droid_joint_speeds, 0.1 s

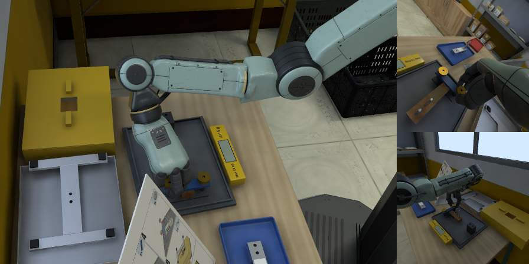R joints -20 39 60 37 -111 -104, 570 293 74, -1 1 -100, -69 73 1, 21, tips 20 36 148, 31 76 150, 8 76 149, -14 51 67. Torso joints 668. Base. Camera 444 925 951, 8 -67 -74, -98 -20 8

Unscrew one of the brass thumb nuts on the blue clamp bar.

[0.10, -0.44, 0.80, 0.16, 0.40, 1.19, 0.81, 0.000, 0.000, 0.000, 0.000, 0.000, 0.000, 0.000, 0.000, 0.000, 0.000, 0.000, 0.000, 0.001, 0.000, 0.000, 0.00]
